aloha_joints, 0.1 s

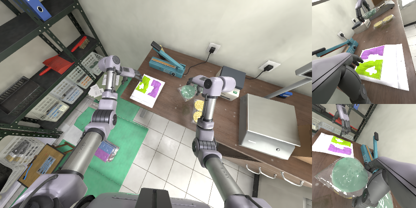R joints 26 1 100 23 -93 -28, 583 -209 913, 2 2 -100, 81 59 3, 71, tips 16 1 124, 24 87 125, 5 87 125, -14 84 122, -36 83 109. L joints 46 5 58 39 -91 -68, 642 223 854, 0 0 -100, -35 94 0, 96, tips 15 22 118, 27 -116 119, 5 -117 119, -17 -116 116, -42 -111 97. Torso joints 437. Base. Camera 217 6 1525, 36 3 -93, 8 -100 0
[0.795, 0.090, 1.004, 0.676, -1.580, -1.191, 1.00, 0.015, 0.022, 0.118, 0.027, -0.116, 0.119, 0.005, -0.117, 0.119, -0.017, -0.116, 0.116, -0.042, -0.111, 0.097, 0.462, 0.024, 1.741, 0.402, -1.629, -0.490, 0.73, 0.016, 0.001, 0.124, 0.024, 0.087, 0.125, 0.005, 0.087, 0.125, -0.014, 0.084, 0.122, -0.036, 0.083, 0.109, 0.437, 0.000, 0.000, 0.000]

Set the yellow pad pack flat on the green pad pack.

[0.788, 0.088, 1.015, 0.673, -1.582, -1.187, 1.00, 0.015, 0.022, 0.117, 0.027, -0.116, 0.119, 0.005, -0.116, 0.119, -0.017, -0.117, 0.115, -0.042, -0.112, 0.097, 0.458, 0.029, 1.746, 0.406, -1.630, -0.488, 0.59, 0.015, 0.005, 0.124, 0.024, 0.085, 0.125, 0.005, 0.088, 0.125, -0.014, 0.081, 0.122, -0.035, 0.083, 0.109, 0.437, -0.028, -0.036, -0.086]
